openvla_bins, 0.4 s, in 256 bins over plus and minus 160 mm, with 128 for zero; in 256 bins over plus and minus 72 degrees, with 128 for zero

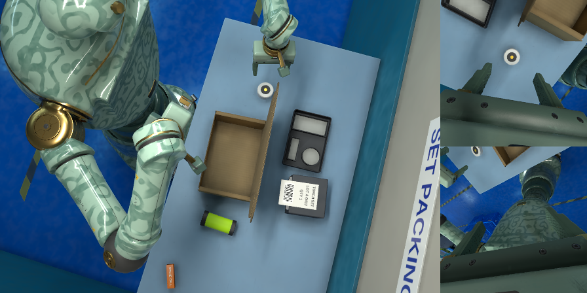R -104 -53 833, -2 -25 97, -53 83 20, 110. L 147 -223 1125, 2 34 94, -100 -1 2, 76. Base. Camera 1241, -1 -19 -98

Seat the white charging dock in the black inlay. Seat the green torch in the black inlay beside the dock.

169 197 178 107 131 122 255 128 128 128 128 128 128 176 128 128 128
